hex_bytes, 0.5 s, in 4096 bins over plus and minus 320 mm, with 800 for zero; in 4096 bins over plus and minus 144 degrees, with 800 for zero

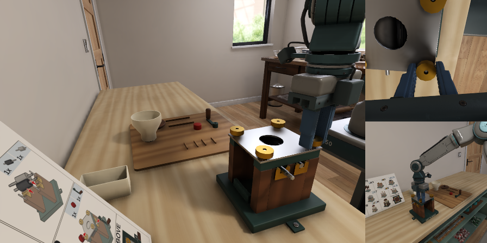R 232 184 325, 0 100 0, 90 0 43, 29. Base. Camera 342, -2 39 92, 100 6 0

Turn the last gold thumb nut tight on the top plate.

7FC8057FB803802B7AFFB800800800
